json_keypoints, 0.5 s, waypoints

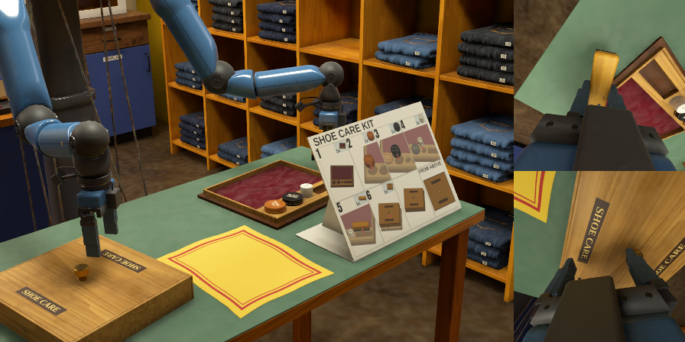R 539 -240 113, 0 0 -100, 66 -75 0, 94. L 415 567 82, 0 0 -100, 59 -81 0, 35. Base. Camera 1750 -800 767, -72 59 -37, 64 77 -3
{"right": {"points": [538.7, -240.1, 232.8, 501.2, -197.1, 112.8, 576.8, -282.5, 112.8]}, "left": {"points": [415.1, 566.9, 202.5, 430.9, 544.5, 82.5, 398.4, 588.7, 82.5]}, "base": [0.0, 0.0, 0.000]}

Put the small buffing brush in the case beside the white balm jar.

{"right": {"points": [538.6, -240.2, 232.8, 501.1, -197.2, 112.8, 576.7, -282.5, 112.8]}, "left": {"points": [464.1, 509.4, 207.6, 473.6, 505.3, 87.6, 454.9, 512.8, 87.6]}, "base": [-0.1, -0.1, 0.000]}
